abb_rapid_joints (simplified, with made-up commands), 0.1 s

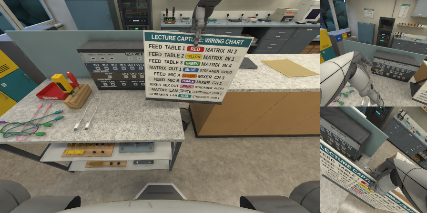R joints 115 59 -85 79 -76 88 -135, 617 -142 1264, -29 1 -96, 96 -2 -29, 0, tips 17 42 134, 26 57 135, 6 58 135, -12 58 131. L joints 118 125 -77 109 -68 75 -121, 418 422 1368, 32 -56 -77, -86 -50 0, 74, tips 9 10 133, 17 -112 134, 6 -47 80, -11 -43 72. Torso joints 713. Base. Head 0 48. Camera 134 2 1410, 67 0 -74, 0 -100 0
T_ROB_R: MoveAbsJ [114.7,59.2,-85.1,79.2,-76.0,88.1,-134.9], v10, fine, tool0;
T_ROB_R: g_MoveTo 0.0;
T_ROB_R: Set_thumb [17.2,42.2,134.3];
T_ROB_R: Set_index [25.9,57.5,135.5];
T_ROB_R: Set_middle [6.2,58.1,135.2];
T_ROB_R: Set_ring [-11.6,57.5,131.3];
T_ROB_L: MoveAbsJ [118.0,124.8,-77.2,109.2,-67.7,75.2,-120.8], v10, fine, tool0;
T_ROB_L: g_MoveTo 73.6;
T_ROB_L: Set_thumb [8.7,10.1,133.0];
T_ROB_L: Set_index [16.8,-112.1,134.2];
T_ROB_L: Set_middle [6.4,-47.3,80.2];
T_ROB_L: Set_ring [-10.9,-43.2,71.7];
Set_torso [713.4];
Set_base [0.0,0.0,0.0];
Set_head [0.1,47.9];

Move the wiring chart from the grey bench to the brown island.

T_ROB_R: MoveAbsJ [114.9,59.0,-85.1,78.8,-75.9,88.4,-135.1], v300, fine, tool0;
T_ROB_R: Set_thumb [19.2,74.5,118.3];
T_ROB_R: Set_index [20.5,37.0,125.5];
T_ROB_R: Set_middle [5.8,50.7,131.7];
T_ROB_R: Set_ring [-11.2,53.7,129.5];
T_ROB_L: MoveAbsJ [118.0,124.9,-77.3,109.2,-67.6,75.2,-120.9], v300, fine, tool0;
T_ROB_L: g_MoveTo 73.8;
T_ROB_L: Set_thumb [8.8,10.0,133.1];
T_ROB_L: Set_index [17.0,-112.4,134.8];
T_ROB_L: Set_ring [-11.0,-43.2,71.6];
Set_base [3.5,-62.2,0.2];
Set_head [0.1,47.7];
